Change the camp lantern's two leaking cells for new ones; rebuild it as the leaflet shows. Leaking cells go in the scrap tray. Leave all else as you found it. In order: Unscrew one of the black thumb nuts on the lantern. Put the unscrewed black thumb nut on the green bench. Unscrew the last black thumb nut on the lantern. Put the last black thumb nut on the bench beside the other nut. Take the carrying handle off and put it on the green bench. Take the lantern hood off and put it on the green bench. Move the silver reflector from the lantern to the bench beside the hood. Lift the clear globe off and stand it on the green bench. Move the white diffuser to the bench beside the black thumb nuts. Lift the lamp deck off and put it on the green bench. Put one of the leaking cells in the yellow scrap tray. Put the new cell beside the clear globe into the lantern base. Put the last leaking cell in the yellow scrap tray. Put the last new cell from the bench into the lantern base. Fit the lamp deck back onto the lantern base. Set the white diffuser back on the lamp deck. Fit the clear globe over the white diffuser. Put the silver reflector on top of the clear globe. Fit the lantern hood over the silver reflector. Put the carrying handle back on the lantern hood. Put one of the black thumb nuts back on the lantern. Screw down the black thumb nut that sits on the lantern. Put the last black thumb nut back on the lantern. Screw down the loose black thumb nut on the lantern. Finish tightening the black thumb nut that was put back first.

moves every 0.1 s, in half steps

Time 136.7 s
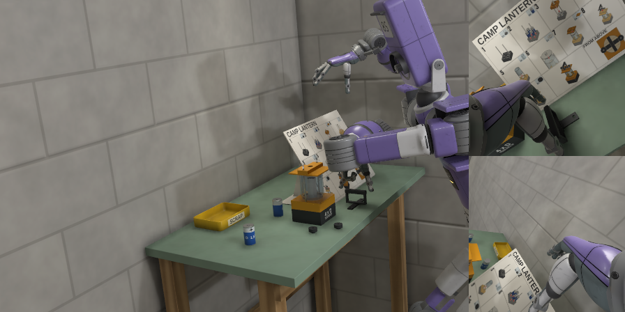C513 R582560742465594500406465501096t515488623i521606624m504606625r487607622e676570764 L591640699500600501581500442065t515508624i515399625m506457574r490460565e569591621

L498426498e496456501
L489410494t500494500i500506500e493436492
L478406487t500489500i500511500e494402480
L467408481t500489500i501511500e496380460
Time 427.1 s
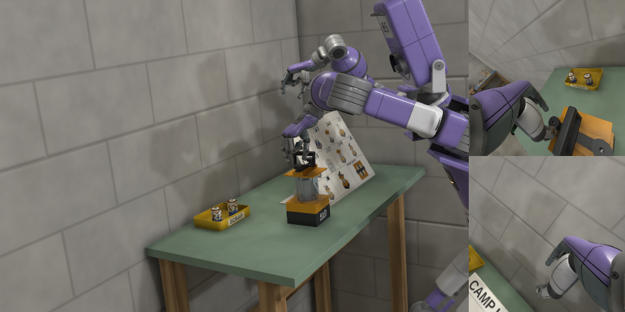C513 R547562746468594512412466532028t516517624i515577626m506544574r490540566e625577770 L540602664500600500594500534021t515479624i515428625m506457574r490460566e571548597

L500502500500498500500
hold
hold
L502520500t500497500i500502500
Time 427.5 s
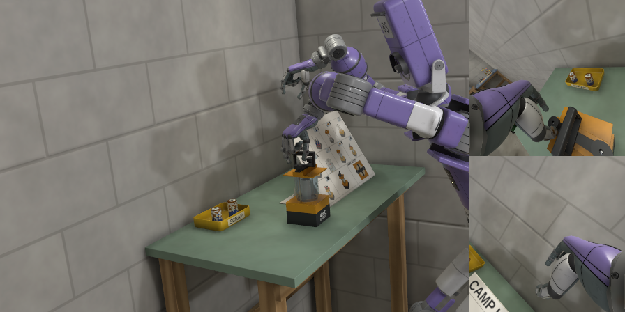C513 R547562746468594512412466532028t516517624i515577626m506544574r490540566e625577770 L540603664500600500594500535021t515479624i515428625m506457574r490460566e571548598

L504538501t500493499i500507499m500500499r500500499
L502530500t500496500i500504500m500500501r500500501
L500508500500504500500t500492500i500508500m500500501r500500501e500498498
L502500500500522500500t500501500e502494480
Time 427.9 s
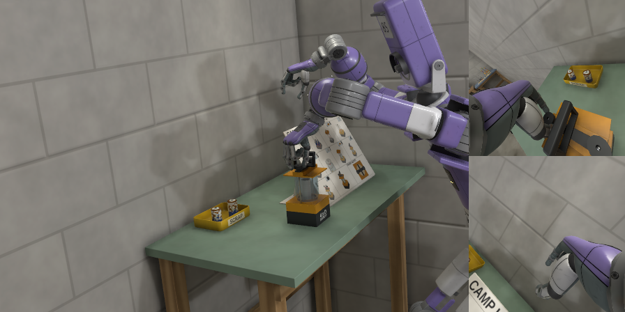C513 R547562746468594512412466532028t516517624i515577626m506544574r490540566e625576770 L540608664500600500594500534013t515473624i515434625m506457574r490460566e570550598

L500500500500542500500t500497499i500503499m500500499r500500499
L498500500500552500500t500492497i501507497m500500497r500500497
L500500500500550500500t500487497i502510497
L500500500500534500500t500488497i502509497m500500497r500500497
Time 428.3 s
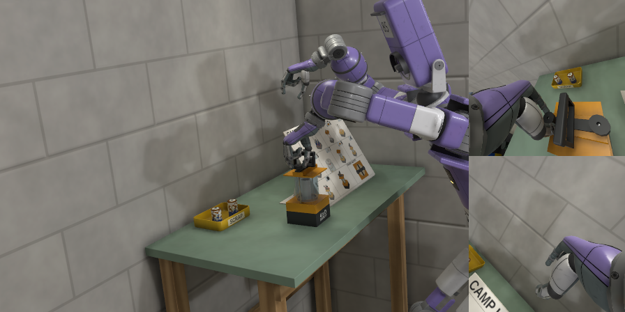C513 R547562746468594512411466532028t516517624i515577626m506544574r490540566e626576770 L541608664500600499600500500011t516472624i515436625m506457572r490460564e570552589

Lt500487497i502511497m500500497r500500497
Lt499487497i501512497m500500497r500500497
Lm500500497r500500497
Lm500500497r500499497
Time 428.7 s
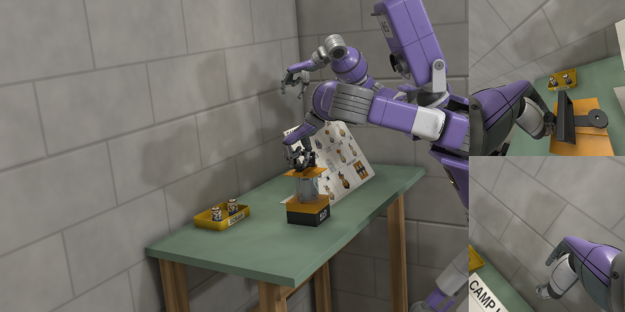C513 R547562746468594512412466532028t516517624i515577626m506544574r490540566e626576770 L541608664500600499600500495010t516472624i515436625m506457568r490460560e570552587

hold
L500500500500504500500i502512496m500500497r500499498
L500500500500524500500e503502476
L500500500500544500500
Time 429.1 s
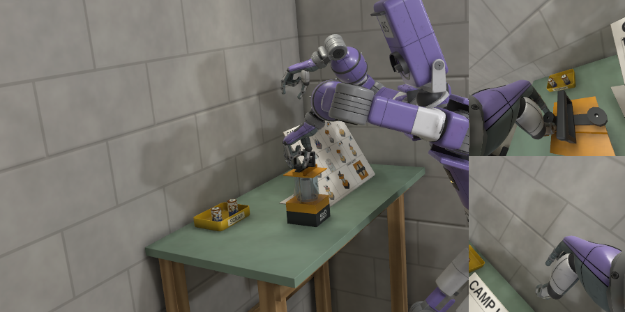C513 R547562746468594512412466532028t516517624i515577626m506544574r490540566e625576770 L541608664500600499600500491010t516472624i515436625m506457565r490459557e570552585

L500500500500552500500m500499498r500499499
L500500500500550500500
L500500500500532500500
L500500500500514500500
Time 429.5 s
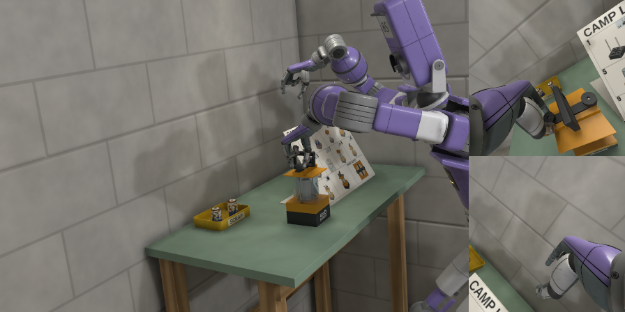C513 R547562746468594512412466532028t516517624i515577626m506544574r490540566e625576770 L541608664499600499590500456011t516472624i515436625m506456563r490458556e571556578

Le503494497
hold
hold
L500500500500524500500
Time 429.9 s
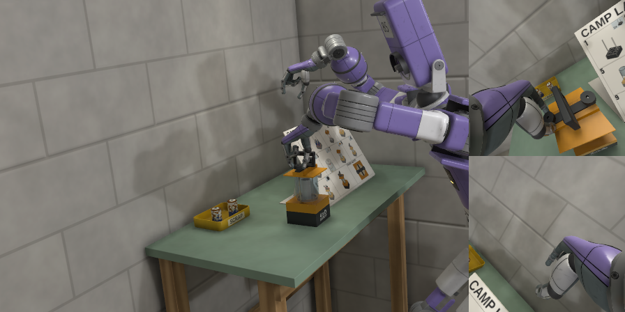C513 R547562746468594512412466532028t516517624i515577626m506544574r490540566e625576770 L541608664499600499589500455011t516471624i515436625m506456563r490458556e571555577

L500500500500548500500
L500500500502554498500
L500498500502548498500
L500500500500532500500
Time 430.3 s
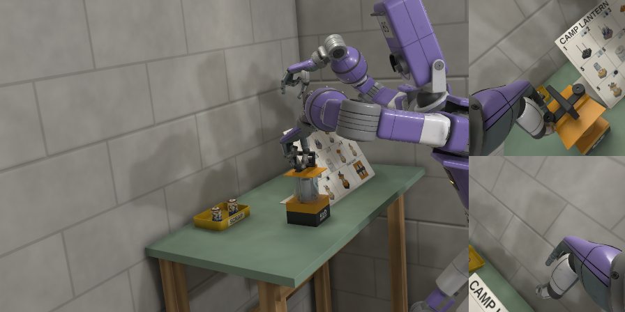C513 R547562746468594512411466532028t516517624i515577626m506544574r490540566e625576770 L541608664500600500568500426011t516471624i515436625m506456563r490458556e571560572

L500500500500514500500
L500500500500504500500t497488496m500499500r500499499
hold
hold
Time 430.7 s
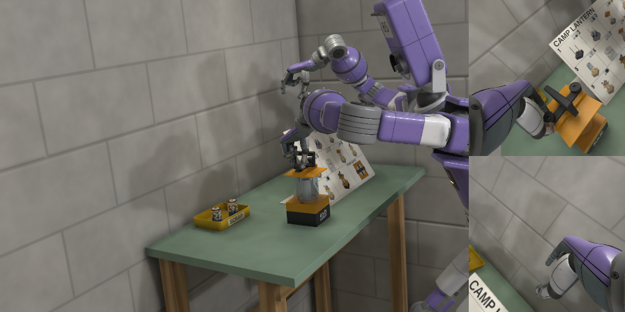C513 R547562746468594512412466532028t516517624i515577626m506544574r490540566e625576770 L541608664499600500563500422011t516471624i515436625m506455562r490457556e571561571

L500498500500524500500
L500498500500546500500e499514494
Re504500499 L500500500500554500500
L500498500500550500500
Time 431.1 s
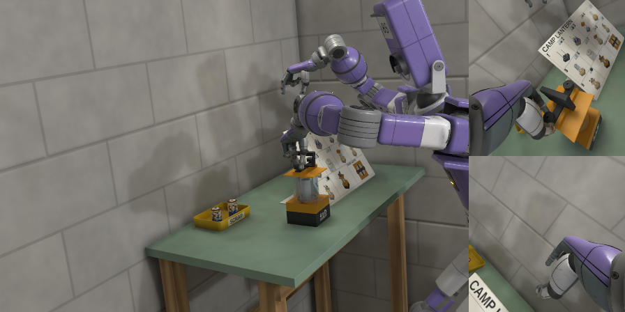C513 R547563745468594512411466531028t516517624i515577626m506544574r490540566e625577770 L541608664499600500540500408011t515471624i515436625m506455562r490457555e571564570

L500498500500534500500
L500500500500514500500
hold
hold
Lt499491498i502510498
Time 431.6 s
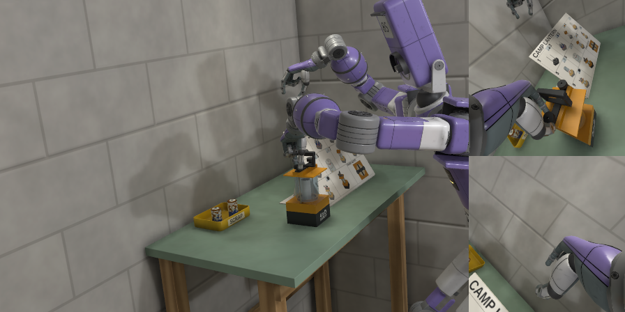C513 R547562746468594512412466532028t516517624i515577626m506544574r490540566e626576770 L541608664499600500526500403011t515471624i515436625m506455562r490457555e570567571

L500500500500496500500t500497499i501503499
L500500500500474500500t500501500i500499500
L500500500500448500500t500501500i500499500
L500500500500424500500t500502500i500498500
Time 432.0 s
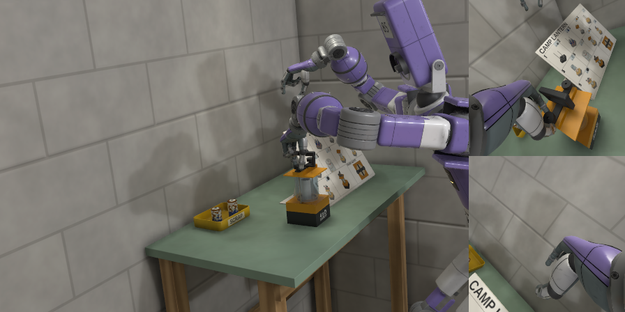C513 R547562746468594512411466532028t516517624i515577626m506544574r490540566e626576770 L541608664500600500545500411013t515473624i515434625m506455563r490457555e571563570

L500500500500410500500t500502500i500498500
L500500500500402500500t500502500i500498500
L500500500500402500500e497456563
L500500500500400502500t500501500i500499500m500501502r500501502
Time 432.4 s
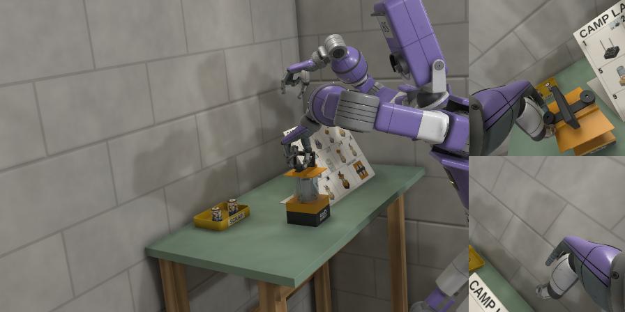C513 R547562746468594512412466532028t516517624i515577626m506544574r490540566e626576770 L541608664500600500592500461017t515475624i515432625m506455563r490457555e571554579

L500498500500402502500t500502500i500498500m500501505r500501505e498466587
L500500500500412500500m500500506r500501505
L500500500498428500500t500499500i500501500m500501509r500502508
L500500500498458500500t500493500i500508500
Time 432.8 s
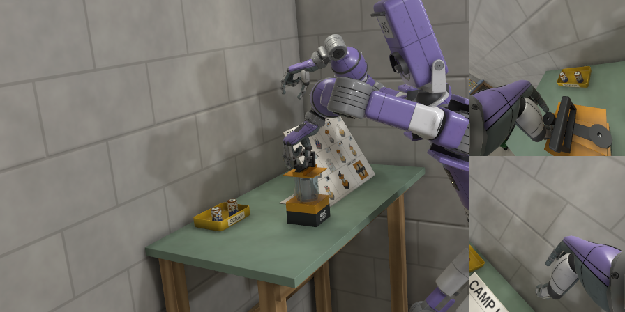C513 R547562746468594512412466532028t516517624i515577626m506544574r490540566e626576770 L540608664500600500597500525018t515476624i515430625m506456570r490459562e571549595

Lt500489500i500511500
L502500500498516500500t500495500i500508500
L500502500498542500500t500498499i500502499e502498464
L500502498500552500500t500493497i501508496m500500497r500500497
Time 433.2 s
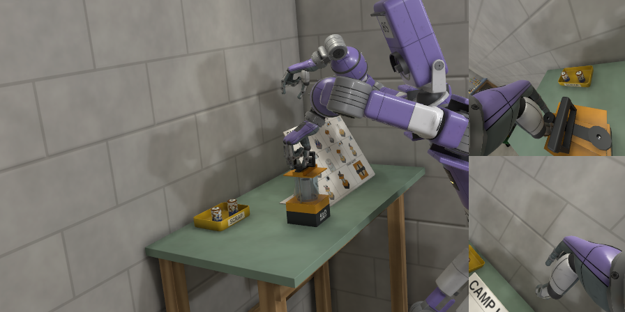C513 R547562746468594512412466532028t516517624i515577626m506544574r490540566e626576770 L540608664500600499599500517012t516473625i515435626m506457574r490460566e571549594

L500502500500552500500t499488496i502512495
L500500500500536500500m500500497r500500497
Lt497487497i502513497m500500497r500500497
L500500498500504500500m500500497
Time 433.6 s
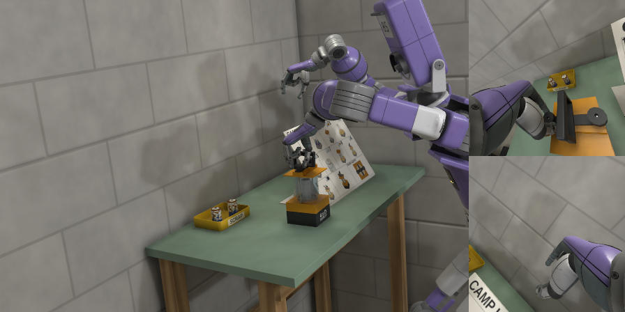C513 R547562746468594512412466532028t516517624i515577626m506544574r490540566e626576770 L541608664499600499600501492011t518472624i515436625m507456570r490459562e571551587

Lt496487497m500500497r500500497
Lm500500497r500499497
hold
L498500500500502500500t495488497i502513496m500500497r500499498
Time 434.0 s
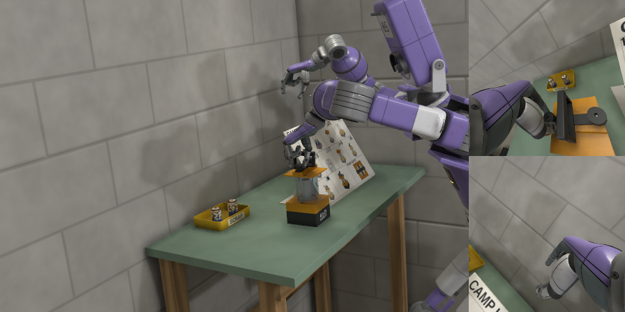C513 R547562746468594512412466532028t516517624i515577626m506544574r490540566e626576770 L541608664499600499600501491010t518472624i515436625m507456566r490459558e571551587

L498500500500522500500
L500500500500542498500e502512460
L500502498500552498500t495487496m500499498r500499499
L500500500500552500500
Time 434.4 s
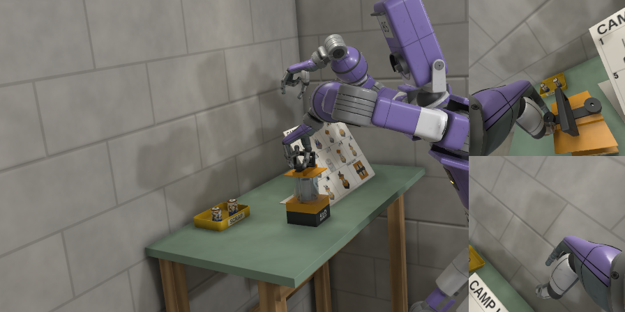C513 R547562745468594512411466531028t516517624i515577626m506544574r490540566e626576770 L541608664500600499594500466010t517471624i515436625m507456564r490458557e571553580

L500500500502536500500
L500500500502516500500
hold
hold
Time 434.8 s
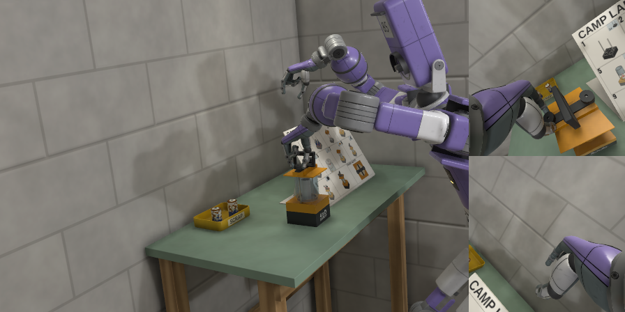C513 R547562746468594512412466532028t516517624i515577626m506544574r490540566e626576770 L541608664499600500587501451010t517471624i515436625m507455563r490457556e571555576

L500500500500524500500e503504486
L500500500500546500500
L500500500500554498500
L500500500500550498500
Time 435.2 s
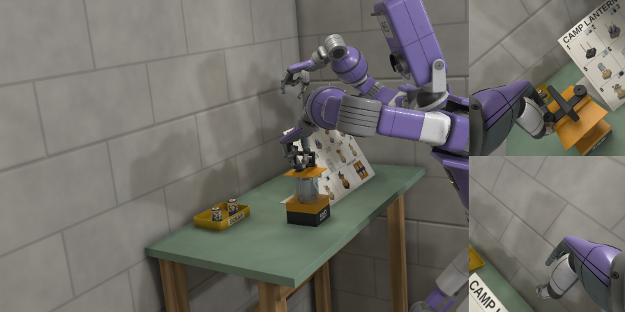C513 R547562746468594512412466532028t516517624i515577626m506544574r490540566e626576770 L541608664500600500571500430010t517471624i515436625m507455563r490457556e572558572

L500500500500532500500t495489497i503513496
L500500500500514500500
hold
hold
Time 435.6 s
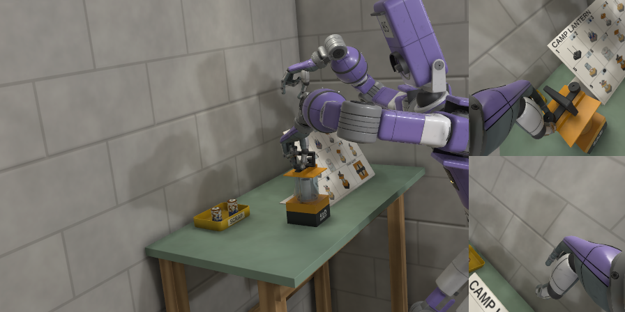C513 R547562746468594512412466532028t516517624i515577626m506544574r490540566e626576770 L541608664500600500560500420010t517471624i516436625m507455563r490457556e572561571

L500500500500524500500
L500500500500548500500
L500500500500556500500e494528499
L500500500500550500500
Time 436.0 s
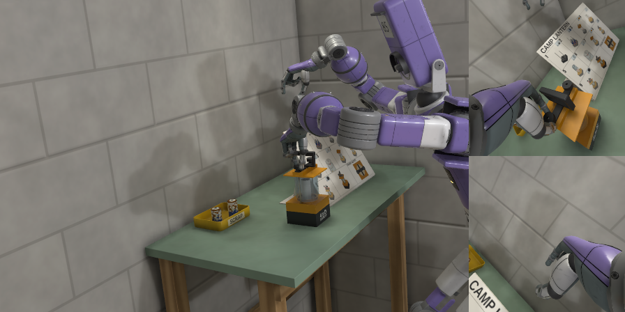C513 R547562746468594512412466532028t516517624i515577626m506544574r490540566e626576770 L541608664500600500537500407010t517471624i516436625m507455563r490457556e571565570

L500500500500532500500
L500500500500514500500
hold
hold
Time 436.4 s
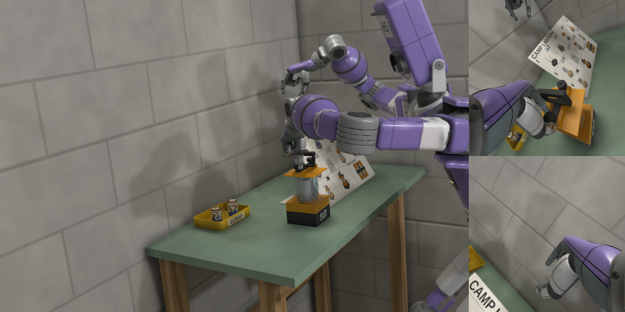C513 R547562746468594512412466532028t516517624i515577626m506544574r490540566e626576770 L541608664500600500522500403010t517471624i516436625m507455563r490457556e570567571

Lt495491497i501510497
L500500500498496500500t498497499i500503499
L500500500500472500500t500501500i500499500
L500500500500446500500t500501500i501499500e512460492
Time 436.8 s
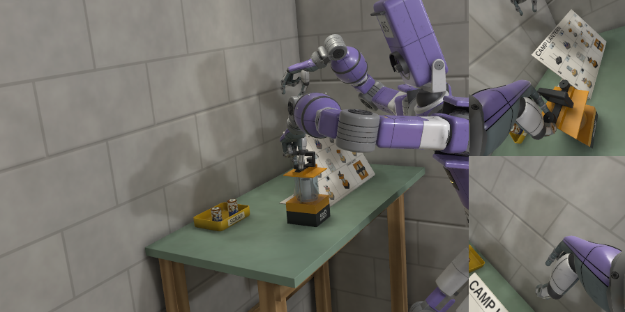C513 R547562746468594512412466532028t516517624i515577626m506544574r490540566e626576770 L541608664500600500536500407013t517473624i515435625m507455563r490457556e570566571

L500500498500426500500t500502500i501498500
L500500500500412500500t500502500i500498500
L500500500500406500500t500504500i500497500
L500502500500398502500t500502500i500497500
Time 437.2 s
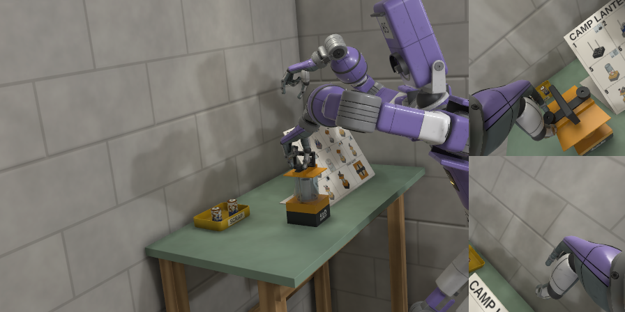C513 R547562746468594512412466532028t516517624i515577626m506544574r490540566e625577770 L541608664500600500586499449017t516476624i516432625m507455563r490457556e572555575

L500500500500396502500m500500502r500501501e496458579
L500500502500396502500t499501500i499499500m500501506r500501505
L500500502500408502500i499499500r500502506e500472586
L502502500500426500500t499499500i499501500m499501509r500502508
